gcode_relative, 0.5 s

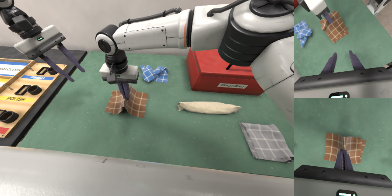R 425 134 871, 0 0 -100, 3 100 0, 4. L 458 352 961, -1 -31 -95, -89 44 -13, 51. Base. Head 6 54. Camera 142 7 1269, 58 6 -81, 10 -99 0

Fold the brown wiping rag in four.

T1 G91 G1 X-1.7 Y-1.2 Z15.3 A0.0 B0.0 C0.0 S5.9
